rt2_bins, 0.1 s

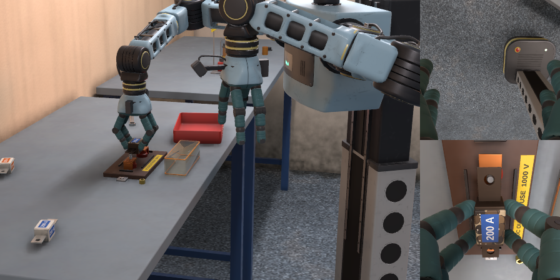R 484 -191 913, 0 0 -100, -89 45 0, 24, tips 19 -20 130, 19 20 130, -19 20 130, -19 -20 130. L 362 359 1106, 0 0 -100, 0 -100 0, 112, tips 19 66 131, 19 -66 131, -19 -66 131, -19 66 131. Base. Camera 710 1543 1466, -23 -93 -30, -97 24 0

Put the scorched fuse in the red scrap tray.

0 128 128 136 128 128 128 234 128 128 128 128 128 128 128 128 128 128 128 128 128 128 128 128 128 128 0 128 128 128 128 128 128 128 128 128 128 128 128 128 128 128
